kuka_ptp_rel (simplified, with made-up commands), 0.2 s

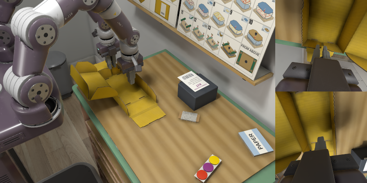R joints -15 27 34 88 8 30 -82, 443 -69 91, 0 7 -100, 100 1 0, 0. L joints -14 28 33 93 -1 25 -75, 434 97 76, 2 0 -100, -100 -1 -2, 13. Torso joints 758. Base. Camera 43 -857 814, 35 66 -67, 85 -52 -6

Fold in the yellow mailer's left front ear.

R: PTP_REL {A1 3.46, A2 2.85, A3 -2.54, A4 -3.59, A5 -5.20, A6 3.94, A7 1.00}
L: PTP_REL {A1 -0.03, A2 0.06, A3 -0.03, A4 -0.06, A5 -0.02, A6 0.05, A7 0.05}
L: GRIP(12.9)
